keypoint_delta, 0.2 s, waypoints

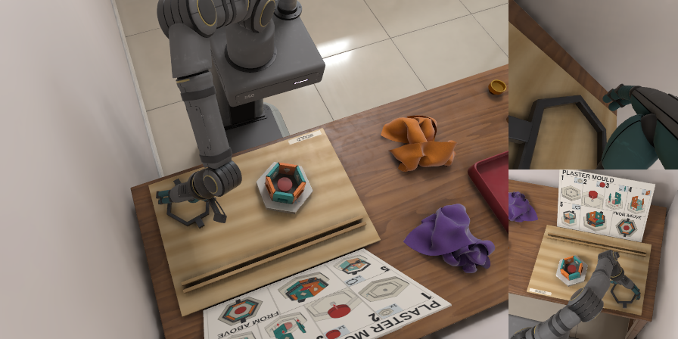R -178 834 283, -1 99 15, -100 -1 -2, 81, tips 13 -28 93, 18 106 93, 3 106 95. Base. Camera 870, -1 91 41, 100 1 0

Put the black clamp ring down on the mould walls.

R502519500493500500502498500t500502501i500497503m500495504 B500500500
